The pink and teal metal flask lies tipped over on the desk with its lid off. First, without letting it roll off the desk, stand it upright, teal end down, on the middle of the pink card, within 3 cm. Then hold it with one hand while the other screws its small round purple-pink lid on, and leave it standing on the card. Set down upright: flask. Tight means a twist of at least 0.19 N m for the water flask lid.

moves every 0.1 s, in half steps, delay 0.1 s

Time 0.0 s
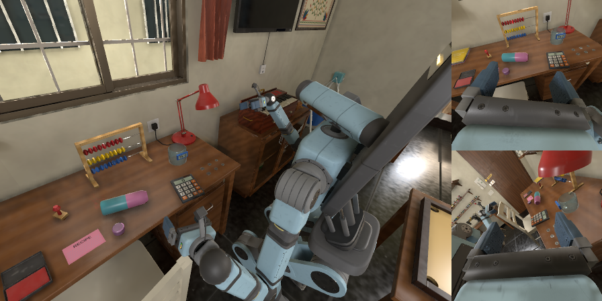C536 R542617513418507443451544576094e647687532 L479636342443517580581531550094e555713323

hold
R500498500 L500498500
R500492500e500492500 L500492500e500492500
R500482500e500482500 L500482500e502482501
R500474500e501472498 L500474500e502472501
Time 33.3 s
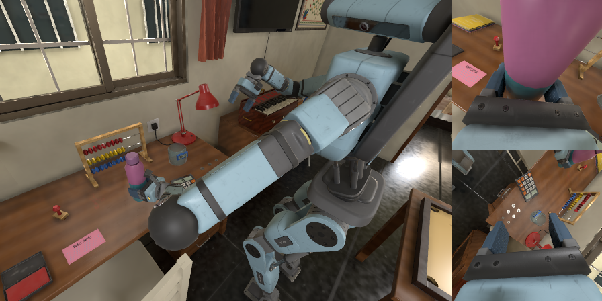C536 R524594457461586468416453474074e611595534 L425662398407518533534500594066e484589308

R469520486522472496500 L583498576502532501500e500514513
R466520489521470494500 L583498576500532500500e499514516
R463520491521470494500 L581498575500532500500e499516518
R460520494521470494500 L583498576500532500500e500518521
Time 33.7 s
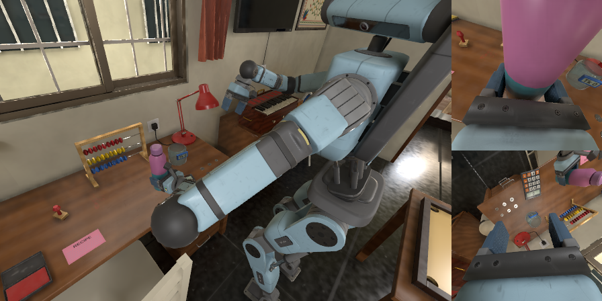C536 R516599454471593476423463448074e601588530 L443662415418517554555500583066e484592310

R457520497519470493500 L583498576500532500500e499518525
R454520500517468493500 L581496575502532501500e498520527
R453520502517468493500 L583496576502532501500e499522529
R451520504517468493500 L584498574500530500500e498522533
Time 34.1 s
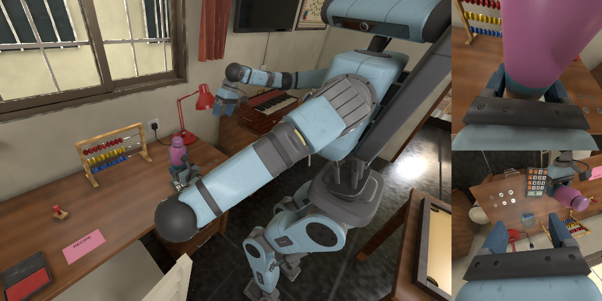C536 R506604453482597483437476426074e591581524 L462662431433517572574500568066e484596316

R451520502518468491500 L584498572501530498500e499522537
R457522503516468490500 L584498572501530498500e498522539
R463526503516468490500 L583496572502530501500e499524544
R475532505513470491500 L576498565500526500500e500522540
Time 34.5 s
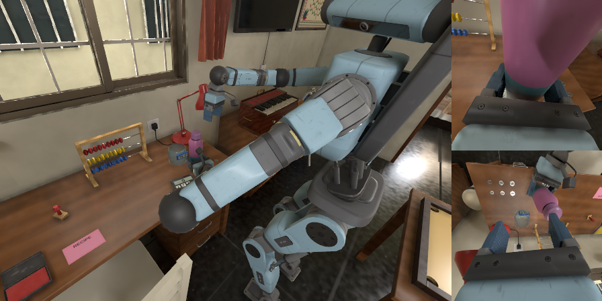C536 R496609454492599493457490410074e582575516 L480662448451517586587500549066e483601324

R487532502511474491500 L561498552500520500500e501518536
R497528501509482492500 L540498533500514500500
R501520498503488497500 L517498514
R500512500503492499500 L504498501
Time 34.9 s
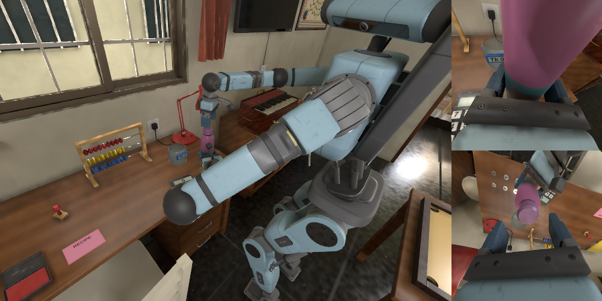C536 R493615455500600499473499404074e577573510 L492662457464518591593500537066e484605331

hold
R500500500500500500500
L500498500502500501500
hold
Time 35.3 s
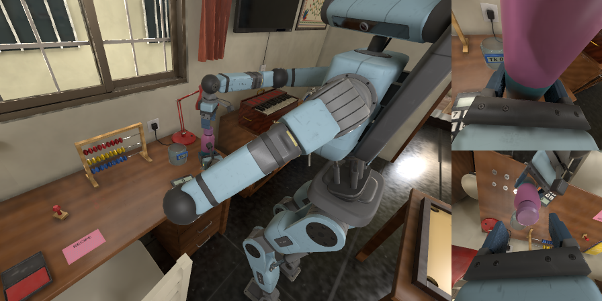C536 R493616455500600500475500403074e577573509 L492662457464517592593500537066e484605331

hold
R503510499500496500500
R503522499500492500500
R500532500500488500500
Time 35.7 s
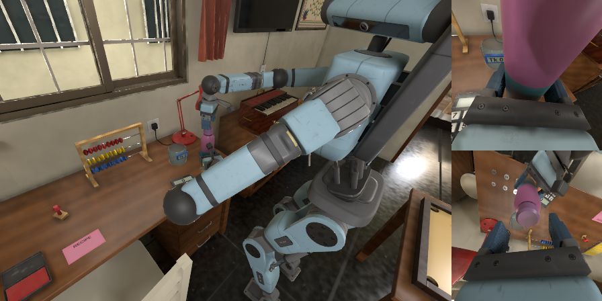C536 R493618454500600500477500403074e577573509 L492662458464517592593500537066e484605331

R500538500500486500500
R501534498500488500500
R501526498500490500500
R501514498500494500500
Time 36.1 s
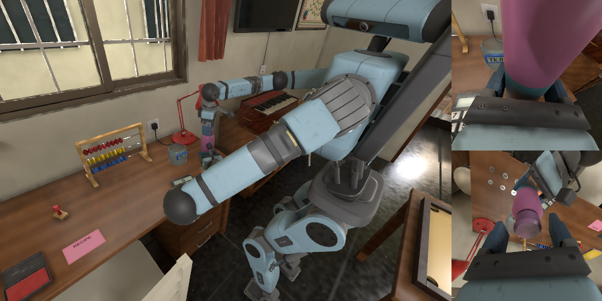C536 R493625454500600500486500401074e578576508 L492662458464517592593500537066e484605331

hold
hold
R500498500500500500461
hold
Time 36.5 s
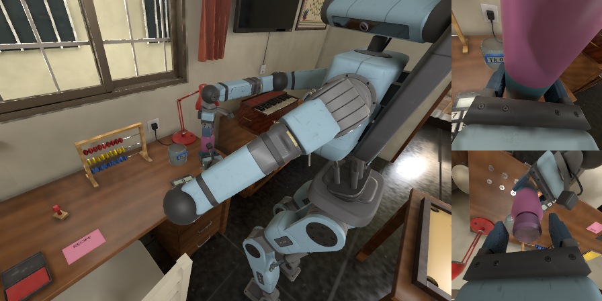C536 R493627454500600500488500401074e578577508 L492662458464517592593500537066e484605331

hold
hold
hold
hold
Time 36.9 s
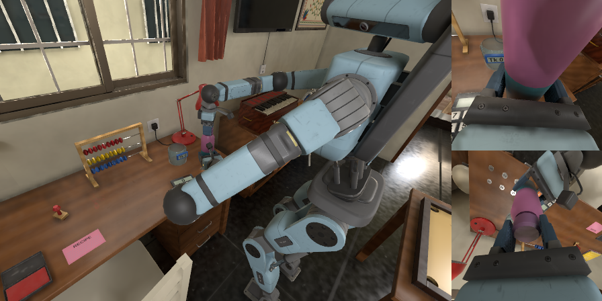C536 R493627454500600500488500401045e578577508 L492662458464517592593500537066e484605331

R502500501500508500500
R502500501500544500500e503514497
R500500500500584500500
R500502500500600500500
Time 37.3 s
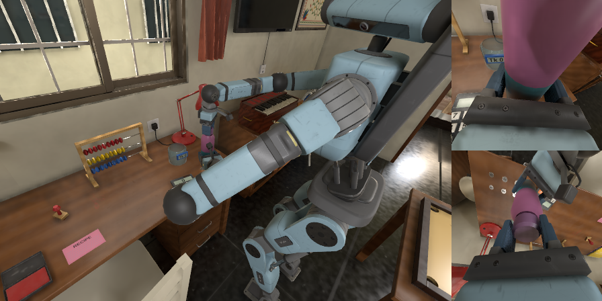C536 R493627454500600500465500406045e578578508 L492662458464517592593500537066e484605332

R500502500500602500500e503524490
R500500500500604500500
R500500500500604500500
R500500500500604500500e507524492
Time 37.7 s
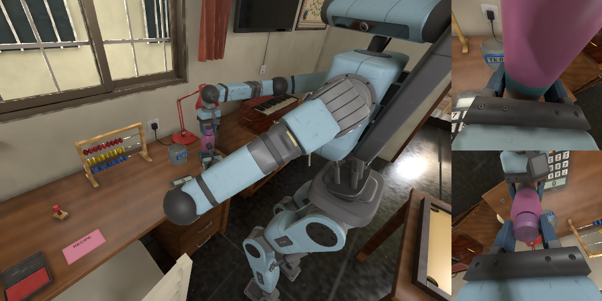C536 R493627454501600500409500460045e579583506 L492662458464517592593500537066e484605331

R500500500500604500500
R500502500499602502500
R500500500501602503500e509528486
R500500500502604501500
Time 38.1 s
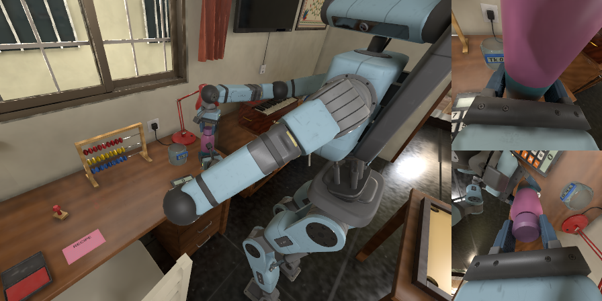C536 R493627454501600500407501537045e580587504 L492662458464517592593500537066e484605331

R501502498500604500500
R500502500499604502500e504516493
R500500500501604503500e503506499
R500500500502604501500e499498502
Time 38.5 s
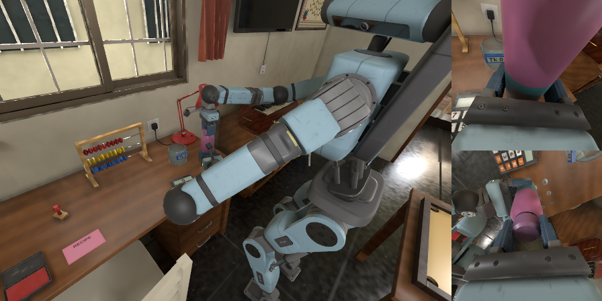C536 R493627454501600500462501593045e581593501 L492662458464517592593500537066e484605332

R500500500502604501500e499498502
R500500500502602501500 L501498498
R500500500502602501500e500500500
R500500500502604501500e499496502
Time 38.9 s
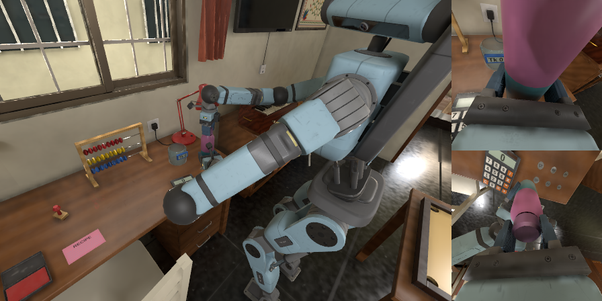C536 R493627454501600499540500592045e581594500 L492662458464517592593500537066e484605331

R499500502502604501500e499494504
R500500500502602501500
R500500500500604500500e500500500
R500500500500604500500
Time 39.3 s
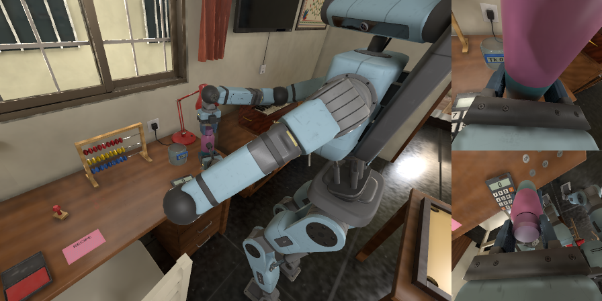C536 R493627454500600500594500535045e581594500 L492662458464517592593500537066e484605332

R499500502500604500500e499496504
R500500500500604500500
R499500502500598500500
R500500500500564500500
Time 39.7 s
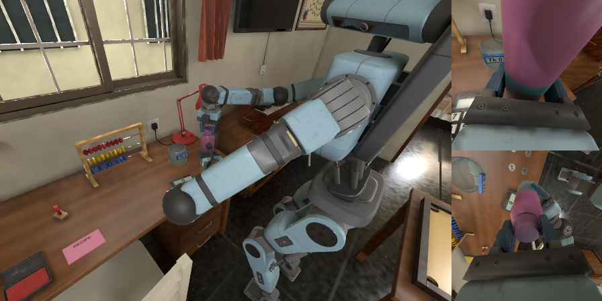C536 R493627454501600500592499460046e581593500 L492662458466517592594500535066e483605331

L500498500501494498500
R500500500501506503500 L498498499500492500500
hold
hold
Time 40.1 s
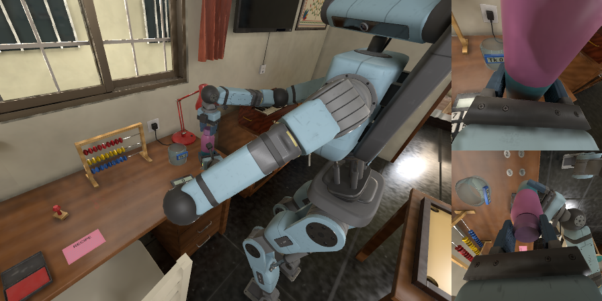C536 R493627454500600500583500444045e582595499 L492662458464517592593500536066e484605331

R500500500500504500529
hold
hold
hold
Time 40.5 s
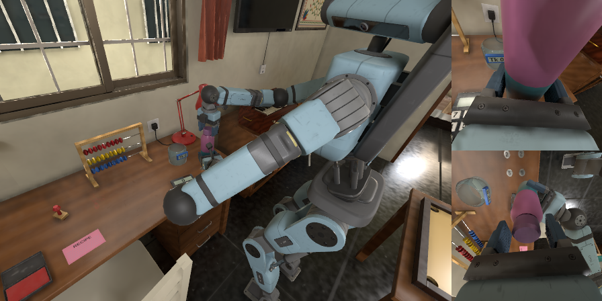C536 R493627455501600500583499444073e582595499 L492662457463517591593500538066e484605331

R501496498
R501474498 L502498501500502500500
R503450499499500502500 L497498497
R515434500502492507500 L477498478500496500500
